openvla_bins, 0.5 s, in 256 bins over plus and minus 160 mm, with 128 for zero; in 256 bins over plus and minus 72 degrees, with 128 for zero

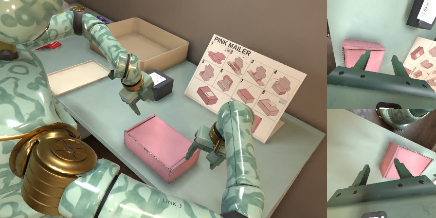R 112 153 812, -32 63 71, -92 -37 -8, 69. L -68 -15 959, 19 53 83, 67 -69 28, 61. Base. Camera 733, 10 -78 -62

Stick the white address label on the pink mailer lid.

136 118 128 135 106 99 133 99 86 172 154 144 109 125 128 128 128
